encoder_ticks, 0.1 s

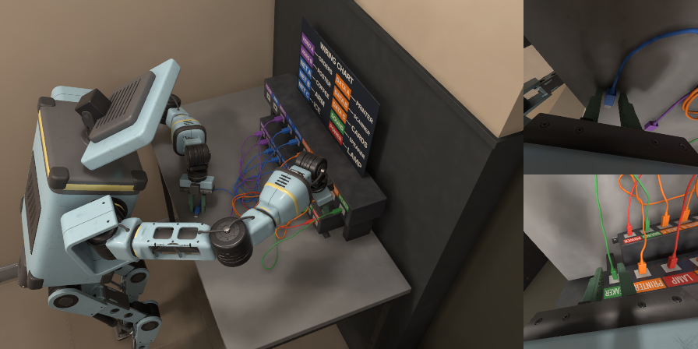R joints 126 36 -94 67 89 -82 32, 674 -294 197, 29 -1 -96, 2 100 0, 25. L joints 90 23 -82 116 79 -81 -29, 346 -16 15, -16 -30 -94, 88 -48 1, 29. Torso joints 428. Base. Camera 129 -1118 1388, 26 63 -74, 93 -37 1
3483,2460,977,2811,3059,1112,2412,25,3076,2305,1120,3363,2944,1131,1716,29,428,0,0,2048

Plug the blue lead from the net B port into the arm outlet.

3483,2459,977,2809,3059,1112,2411,25,3075,2304,1119,3362,2943,1132,1715,1,428,0,0,2048
